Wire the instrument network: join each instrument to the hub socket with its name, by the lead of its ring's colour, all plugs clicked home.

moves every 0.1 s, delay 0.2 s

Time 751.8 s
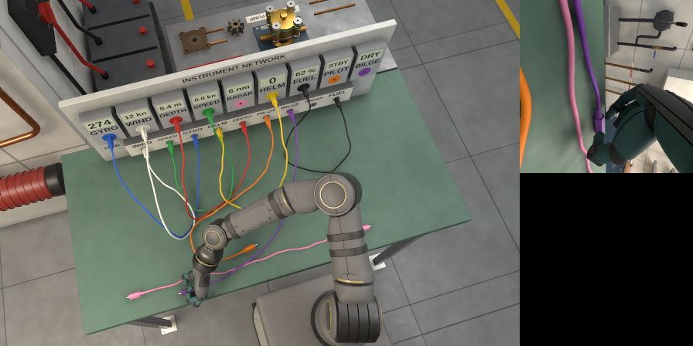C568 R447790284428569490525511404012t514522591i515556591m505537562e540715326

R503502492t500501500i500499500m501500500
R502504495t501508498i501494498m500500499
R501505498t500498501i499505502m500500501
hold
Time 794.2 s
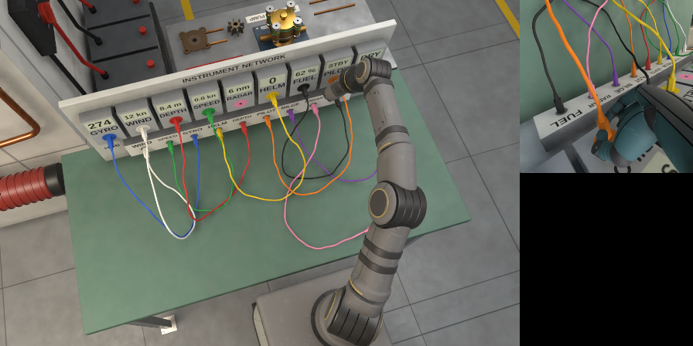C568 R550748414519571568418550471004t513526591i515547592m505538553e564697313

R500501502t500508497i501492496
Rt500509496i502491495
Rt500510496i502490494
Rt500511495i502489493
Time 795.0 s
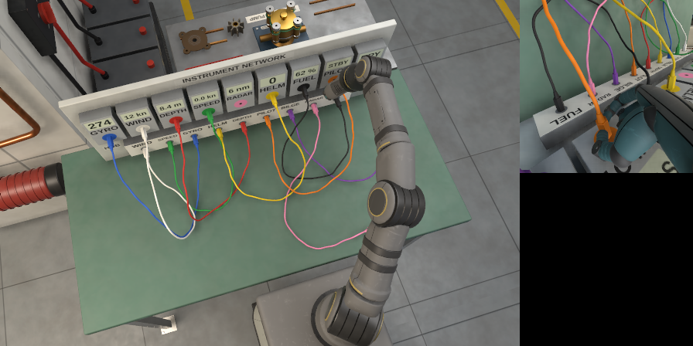C568 R550748415519571568418550471004t512526591i517547592m505538553e564698314

R496500509m500500499
R496500510500499500500
R497500511i505476478m500501499
R498500510
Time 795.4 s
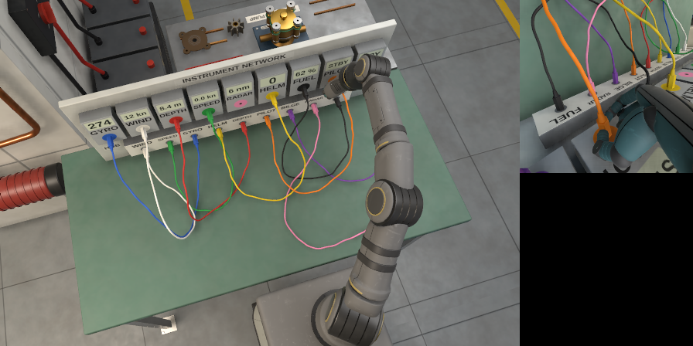C568 R550747416519571568418550471003t512527591i516548593m505537553e563699315

R498500509i505475476
hold
Rt507526482i506475477
hold
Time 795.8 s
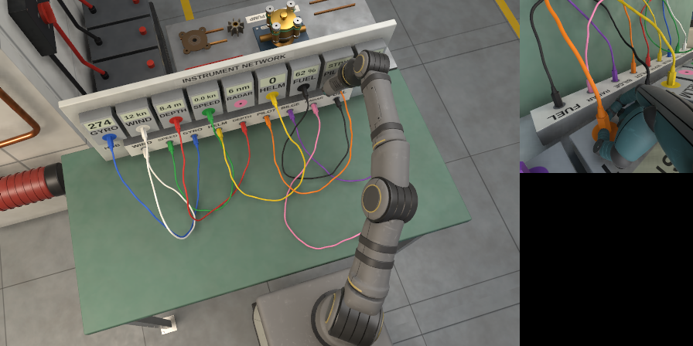C568 R549747417518571568419550470003t512528590i516548593m505538552e562702318

hold
R500500503t503516492i503483489
R500500501t500502499i501498499
R501500500t499499500i500501500
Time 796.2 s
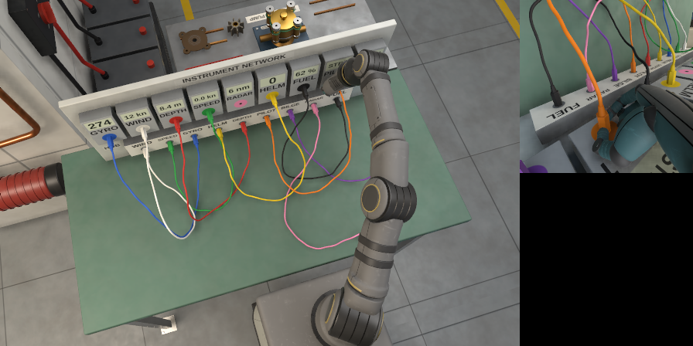C568 R549747418518571568419550470003t513528590i516549593m505538552e562702318

R501500499t499498500i500502500
Rt499497500i500502500
R500499498t499497500i500502500
R498497498t500493500i499508498m500499503
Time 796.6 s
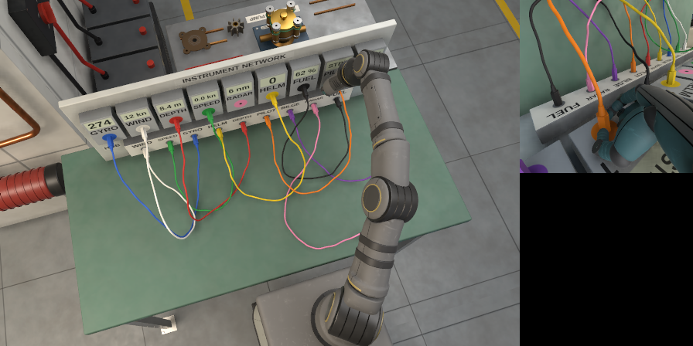C568 R549747418518571568419550470005t512527590i516551594m505538552e562701318

R497494497t501494500i499509497m500500505
R494489495t502496500i499506498m500500505
R492485494t502499500i499501499m500500505
R491483494m500500504
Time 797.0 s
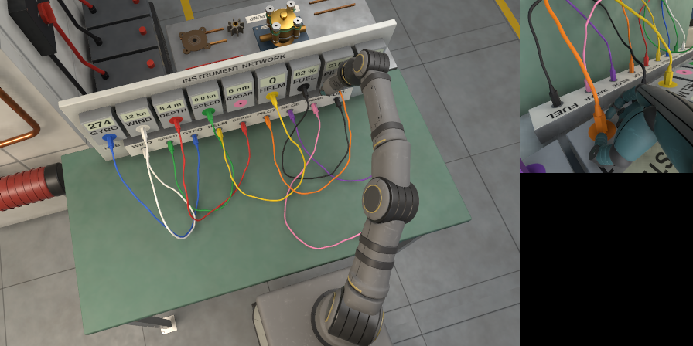C568 R549746417518571568419550470015t512521590i515558592m505537556e562700317

R492485494m500499504
R495490496m500499503
hold
hold
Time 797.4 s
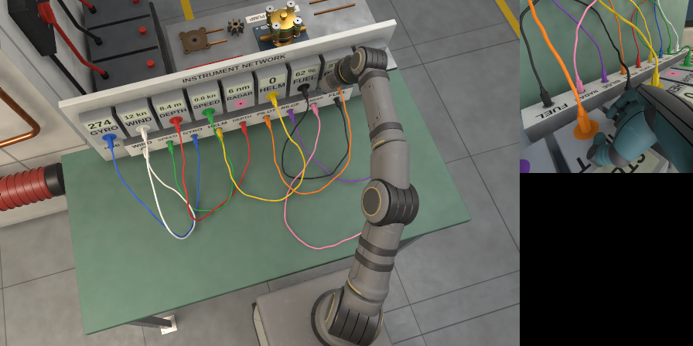C568 R546740415518571568419550470015t514521590i514558591m505537561e561698315

hold
R500499497501501502500t500497500i500503500
R501496491502502505500t499495500i499505500
R504493481503503510500
R509491471504505515500
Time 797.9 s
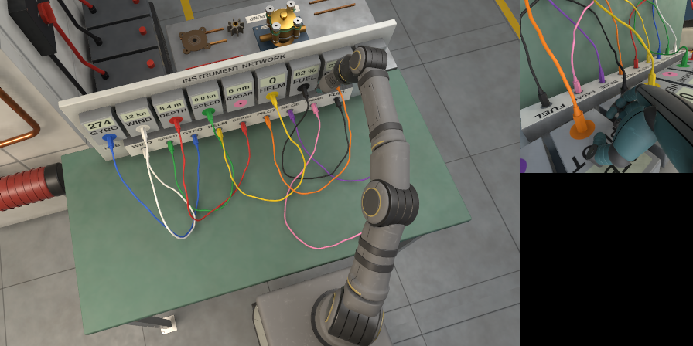C568 R546739414518571568418549470015t514520590i514559591m505536562e561697314

R517494463505508518500t500499500
R524499458505510519500
R531506456504513518500
R536512457502515517500
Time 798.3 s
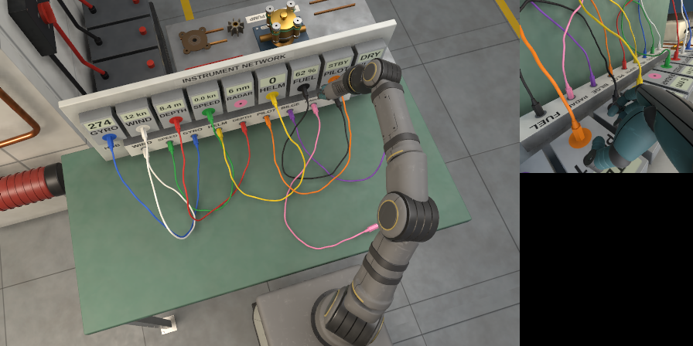C568 R548736406512570571410538477021t513516590i513563591m505536562e567688303

R539516459501517515500
R541518462501518513500
R541519465501520511500
R540519468500521510500
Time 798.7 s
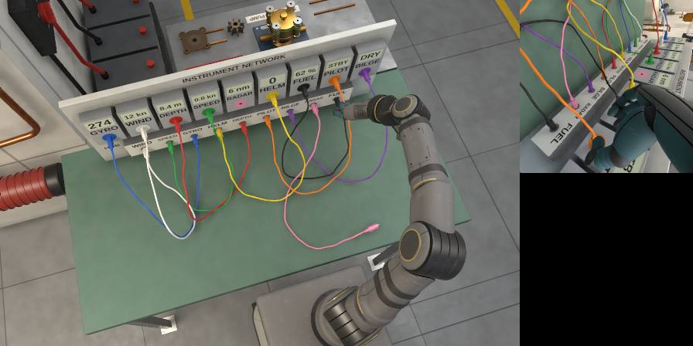C568 R559739392510569572402520494021t513516590i513563591m505536562e571680287

R540520471500522509500
R539521474500522507500
R538521476500523505500
R537522478500523504500
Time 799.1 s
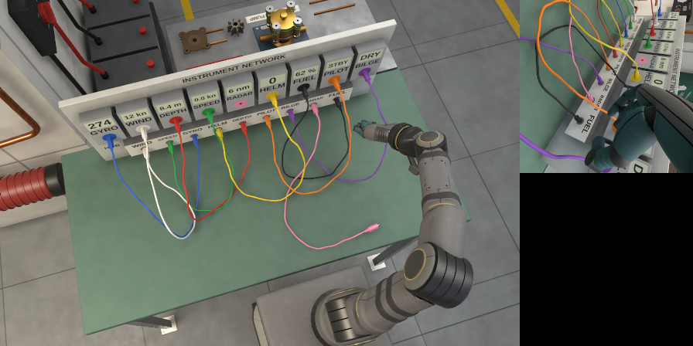C568 R573745381518570570402508518021t513516590i513563591m505536562e570677277

R536523480501523503500
R535525482501523502500
R532528484500522501500e531511479
R529529487500521501500e555526466
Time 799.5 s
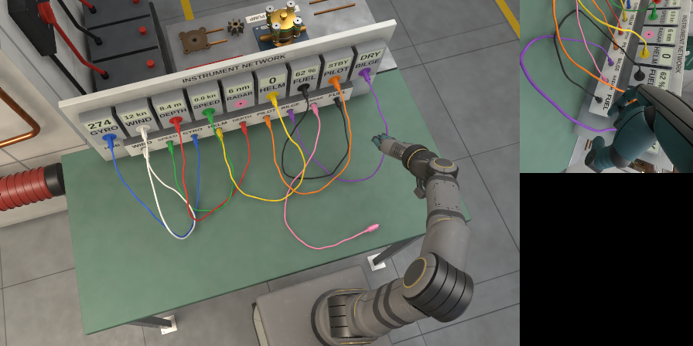C568 R586752373532570564410502543021t513516590i513563591m505536562e569676272

R523525491501518500500e567540460
R515521496502515499500e561546466
R508514499502510499500
R503509500
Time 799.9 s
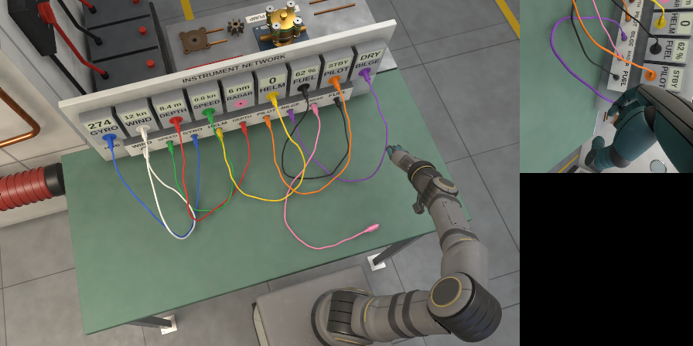C568 R596761368545571554423500563021t513516590i513563591m505536562e583683264

hold
hold
hold
hold
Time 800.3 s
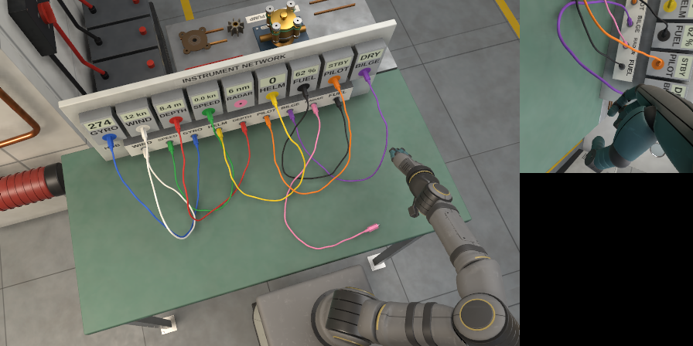C568 R598765367550570551428500570021t513516590i513563591m505536562e594692258

B500505500
B500516500
B500531500
B500544500
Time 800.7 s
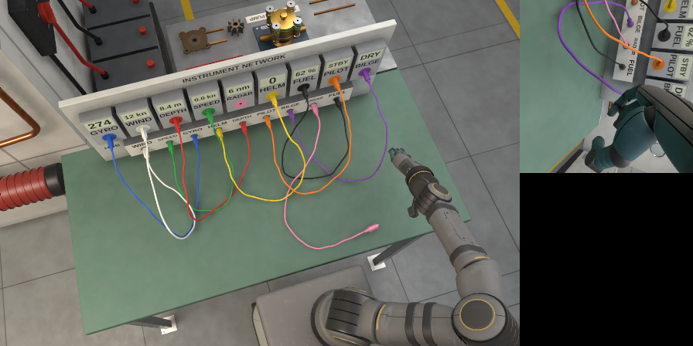C568 R597765367550570551428500570021t513516590i513563591m505536562e593692258

B501554500
B501560500
B501562500
B500560500
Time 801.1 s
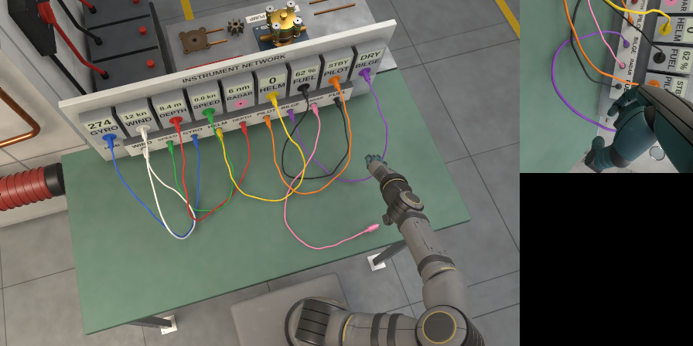C568 R579765361550570551428500570021t513516590i513563591m505536562e577692253

B500555500
B500546500
B501534500
B500519500
